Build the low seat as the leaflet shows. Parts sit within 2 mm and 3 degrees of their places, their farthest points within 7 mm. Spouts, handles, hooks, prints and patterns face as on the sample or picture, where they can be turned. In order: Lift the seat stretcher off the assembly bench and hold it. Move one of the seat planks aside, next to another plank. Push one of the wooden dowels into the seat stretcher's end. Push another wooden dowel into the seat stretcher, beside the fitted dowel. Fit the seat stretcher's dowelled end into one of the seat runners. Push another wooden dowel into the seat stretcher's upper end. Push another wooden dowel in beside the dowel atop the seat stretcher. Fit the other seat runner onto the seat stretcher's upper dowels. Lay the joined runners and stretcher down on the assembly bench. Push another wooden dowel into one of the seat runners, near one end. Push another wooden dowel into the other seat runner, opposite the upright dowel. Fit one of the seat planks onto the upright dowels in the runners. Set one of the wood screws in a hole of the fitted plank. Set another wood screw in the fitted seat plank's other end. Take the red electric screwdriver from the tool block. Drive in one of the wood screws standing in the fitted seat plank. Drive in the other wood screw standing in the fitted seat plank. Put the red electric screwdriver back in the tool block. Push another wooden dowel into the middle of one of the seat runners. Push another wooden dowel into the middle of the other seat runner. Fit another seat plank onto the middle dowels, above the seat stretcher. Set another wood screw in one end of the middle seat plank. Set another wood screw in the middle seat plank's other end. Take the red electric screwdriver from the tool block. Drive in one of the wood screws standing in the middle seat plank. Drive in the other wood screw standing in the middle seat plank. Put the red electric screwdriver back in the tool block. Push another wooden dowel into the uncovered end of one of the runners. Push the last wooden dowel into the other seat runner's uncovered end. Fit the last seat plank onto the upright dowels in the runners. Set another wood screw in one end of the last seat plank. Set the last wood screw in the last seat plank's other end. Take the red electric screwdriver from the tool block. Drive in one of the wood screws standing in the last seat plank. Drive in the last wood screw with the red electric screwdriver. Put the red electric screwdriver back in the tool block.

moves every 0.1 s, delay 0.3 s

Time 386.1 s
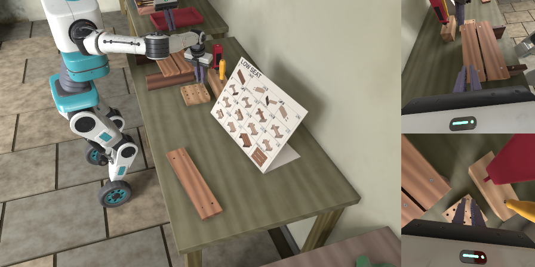C545 R502736584508599515588500453016e462647511 L463710668526571434407500463010e372649715

hold
R500500500500500500484
hold
hold
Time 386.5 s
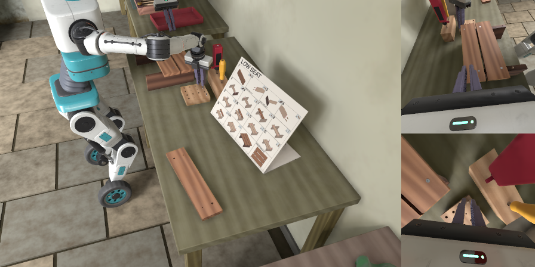C545 R502740584508599515588500453016e462649512 L463710668526571434407500463010e372649715

hold
hold
hold
hold
hold
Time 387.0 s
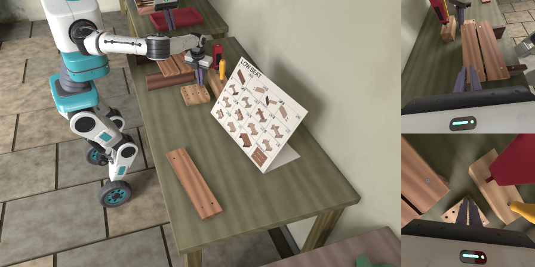C545 R502740584508599515588500453006e462649512 L463710668526571434407500463010e372649715

R500492500
R499483500
R491474499500497500500e495486492
R480469499500494500500
R467468499500490500500
R459469499500487501500
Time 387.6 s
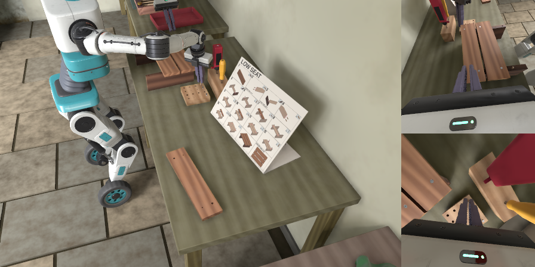C545 R502736585508599515588500453006e462647511 L463710668526571434407500463010e372649715

R456472498500486501500
R458475499500486501500
R464482499499488501500
R469488499499491501500e495493494
